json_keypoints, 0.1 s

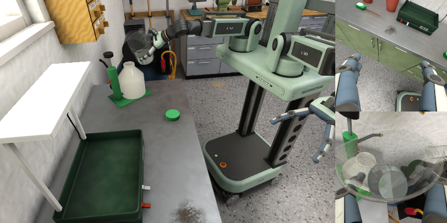R 646 -241 1151, 62 -61 -49, -37 -78 50, 109, tips 0 -67 146, 12 60 147, -12 58 147. L 416 540 1102, 74 -4 -68, 7 -99 14, 126, tips 0 75 145, 12 -74 147, -12 -74 147. Camera 896 791 1537, -27 -74 -62, -93 37 -4
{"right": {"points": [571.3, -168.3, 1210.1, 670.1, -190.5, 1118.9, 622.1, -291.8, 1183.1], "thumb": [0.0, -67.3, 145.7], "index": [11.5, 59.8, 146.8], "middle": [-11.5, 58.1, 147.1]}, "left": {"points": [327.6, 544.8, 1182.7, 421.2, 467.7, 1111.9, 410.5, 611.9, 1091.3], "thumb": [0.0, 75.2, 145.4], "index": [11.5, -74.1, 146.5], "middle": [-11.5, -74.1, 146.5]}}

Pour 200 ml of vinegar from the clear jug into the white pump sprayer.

{"right": {"points": [583.8, -206.9, 1185.4, 675.2, -254.9, 1101.5, 620.6, -333.1, 1164.9], "thumb": [0.0, -24.8, 146.1], "index": [11.5, 27.8, 147.2], "middle": [-11.5, 25.3, 146.1]}, "left": {"points": [327.4, 544.9, 1182.7, 421.0, 467.8, 1111.8, 410.3, 612.1, 1091.3]}}
